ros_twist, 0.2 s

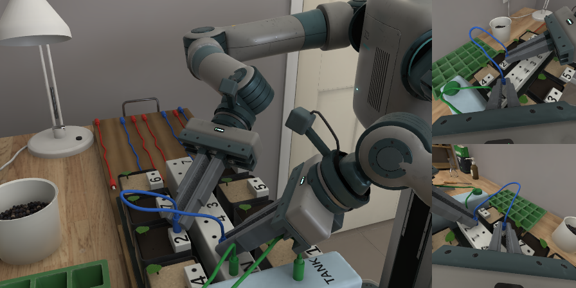R 538 367 133, 46 73 -50, 84 -54 0, 11. L 468 428 130, 65 -27 -71, -38 -93 0, 12. Base. Camera 499 879 520, -3 -89 -46, -100 3 -1

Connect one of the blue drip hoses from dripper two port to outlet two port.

right_twist: {linear: {x: 0.000, y: 0.000, z: 0.000}, angular: {x: -0.02, y: 0.01, z: 0.00}}
right_gripper: {position: 0.026}
left_twist: {linear: {x: -0.003, y: 0.000, z: 0.001}, angular: {x: -0.01, y: 0.03, z: -0.01}}
left_gripper: {position: 0.027}
cmd_vel: {linear: {x: 0.000, y: 0.000}, angular: {z: 0.00}}
